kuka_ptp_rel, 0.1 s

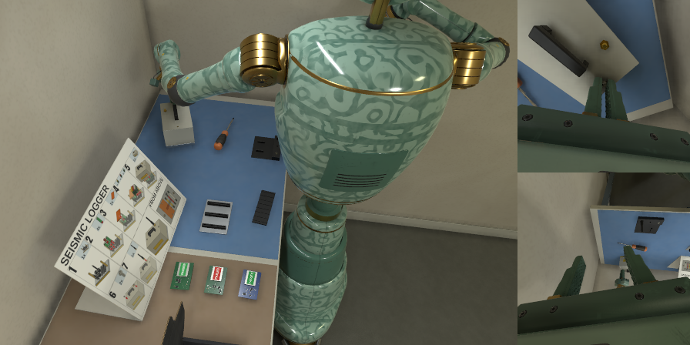R joints 64 50 -54 127 110 -96 7, 397 -125 392, 24 47 -85, -97 1 -26, 58. L joints 29 45 -14 58 78 -103 -28, 433 545 111, 0 1 -100, 73 68 1, 7. Torso joints 518. Base. Camera -752 301 1040, 66 -6 -75, -4 -100 5

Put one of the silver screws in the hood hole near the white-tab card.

L: PTP_REL {A1 -0.45, A2 0.52, A3 -0.60, A4 0.81, A5 0.28, A6 0.82, A7 -10.81}
L: GRIP(0.0)
